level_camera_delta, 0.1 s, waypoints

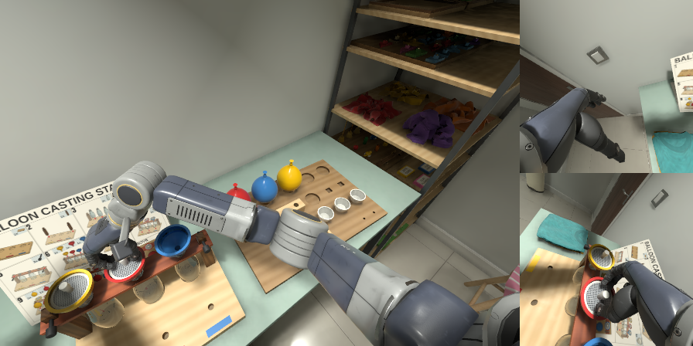R -312 503 230, 1 100 0, -98 1 -21, 34, tips 15 22 124, 24 71 125, 6 71 125, -10 40 66, -22 39 59. L -691 302 -45, 1 100 0, 87 0 -49, 96, tips 15 12 123, 21 -106 124, 4 -106 125, -13 -107 122, -28 -104 102. Base. Camera 1547, 0 70 71, 100 0 0

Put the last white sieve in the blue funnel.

R500482500500500501500t500500500i500500500m500499500r500500500l500500500 L500500500500500500500 B500500499
